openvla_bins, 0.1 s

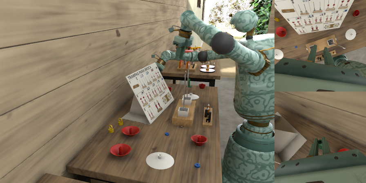R 103 -119 1770, -62 79 -3, -41 -29 86, 13. L 235 -192 1267, -15 86 49, 76 -23 61, 24. Base. Camera 1344, -2 -94 -33

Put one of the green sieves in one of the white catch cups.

135 114 126 128 110 121 23 128 128 128 128 128 128 55 128 128 128
